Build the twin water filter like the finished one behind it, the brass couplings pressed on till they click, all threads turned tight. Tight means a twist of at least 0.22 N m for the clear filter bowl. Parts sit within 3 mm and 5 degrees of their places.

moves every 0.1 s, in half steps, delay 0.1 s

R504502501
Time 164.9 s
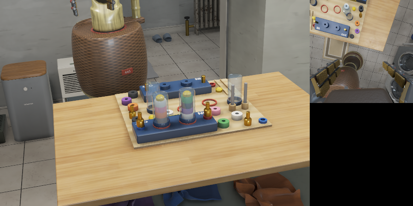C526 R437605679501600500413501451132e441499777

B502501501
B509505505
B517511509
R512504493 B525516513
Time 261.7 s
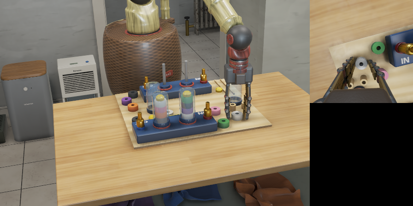C526 R565684606500600500400500500045e529563688

hold
R504504501500500500497
hold
hold
R492480517
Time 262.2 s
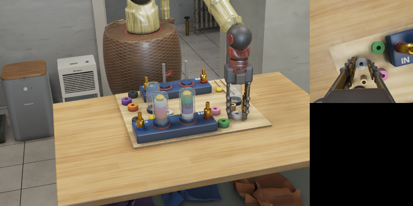C526 R565683606500600500400500500038e529563689

R479456534502498500500
R466440556500496500500
R455444574500494500500
R451448583501494502500
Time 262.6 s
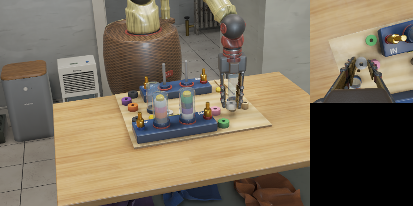C526 R560674614500600499400500498038e525552694

R451452583501494502500
R451456583501494502500
R449454582504494501500
R449452582504494501500
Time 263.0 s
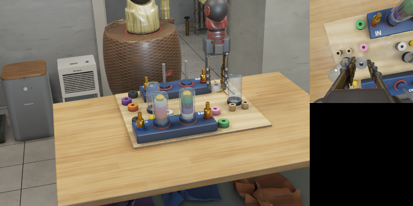C526 R548663631500600499400500493038e517534707

R449454582503494503500
R451454583501494502500
R452456581
R458460570502496500500
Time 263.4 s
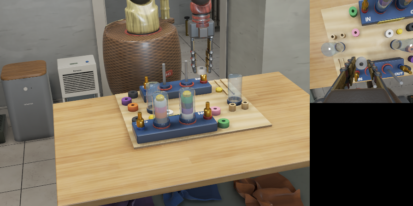C526 R536653649500600499401500489038e509520723

R466468558503494503500
R476478539503496503500
R488488526
R497496512
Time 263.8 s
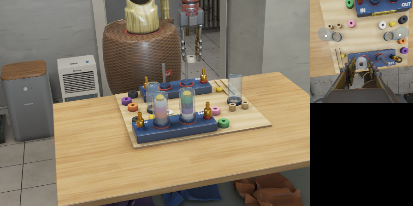C526 R529646659500600499401500486038e502512735

hold
hold
R502502499
hold
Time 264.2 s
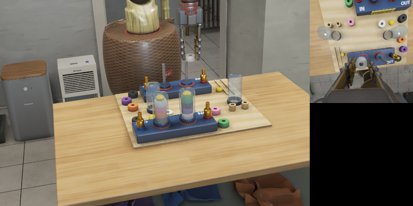C526 R528646660500600500401500486038e501511736

hold
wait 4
R506502499
hold
R504502499
